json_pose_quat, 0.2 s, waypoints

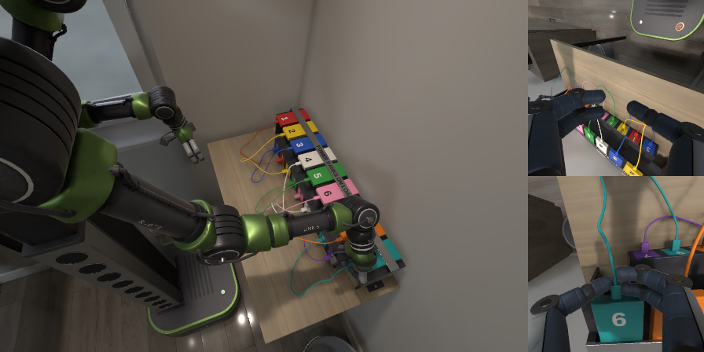R 574 -336 125, 0 -1 -100, 0 100 -1, 6, tips 0 -14 129, 12 8 130, -12 12 131. L 231 155 199, 24 -53 -81, 0 84 -55, 25, tips 0 22 129, 12 -21 130, -12 -21 131. Base. Camera 254 -455 910, 20 54 -82, 94 -33 1
{"right": {"position": [0.574, -0.336, 0.125], "rotation": [0.001, 0.000, -1.000, 0.003], "gripper": 0.006, "thumb": [0.000, -0.014, 0.129], "index": [0.012, 0.008, 0.130], "middle": [-0.012, 0.012, 0.131]}, "left": {"position": [0.231, 0.155, 0.199], "rotation": [0.117, -0.036, 0.951, -0.284], "gripper": 0.025, "thumb": [0.000, 0.022, 0.129], "index": [0.012, -0.021, 0.130], "middle": [-0.012, -0.021, 0.131]}, "base": [0.000, 0.000, 0.000]}

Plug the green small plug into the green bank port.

{"right": {"position": [0.578, -0.337, 0.126], "rotation": [0.000, 0.001, -1.000, 0.002], "gripper": 0.003, "thumb": [0.000, -0.011, 0.128], "index": [0.012, 0.007, 0.130], "middle": [-0.012, 0.009, 0.130]}, "left": {"position": [0.231, 0.154, 0.199], "rotation": [0.118, -0.035, 0.951, -0.284], "middle": [-0.012, -0.020, 0.131]}}
